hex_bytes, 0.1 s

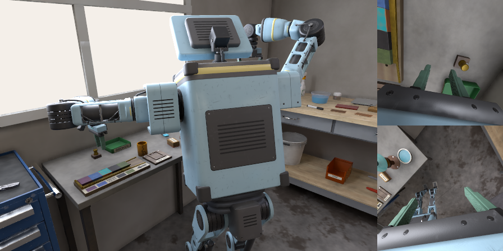R 333 169 1347, 0 100 0, 97 0 26, 110. L -462 498 1115, 4 100 4, -71 0 70, 44. Base. Camera 584, -1 34 94, 100 3 0

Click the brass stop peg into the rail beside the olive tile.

8008008008008008000008148F97E78018297FF991800800800
